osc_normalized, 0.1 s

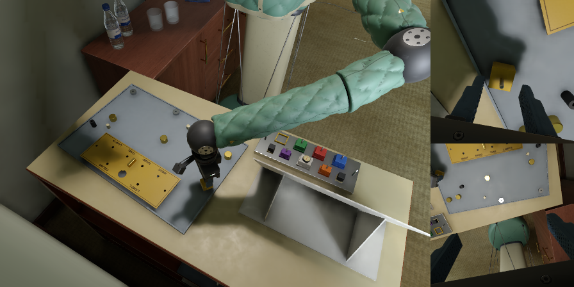R 736 -81 1364, 0 0 -100, 0 -100 0, 110. L 843 218 889, 0 0 -100, -58 -81 0, 46. Camera 1184 457 1660, -49 -30 -82, -53 85 1

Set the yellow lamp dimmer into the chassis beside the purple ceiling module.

[0.000, 0.000, 0.000, 0.000, 0.000, 0.000, -1.00, -0.003, 0.001, -0.053, 0.000, 0.000, 0.000, 0.17]
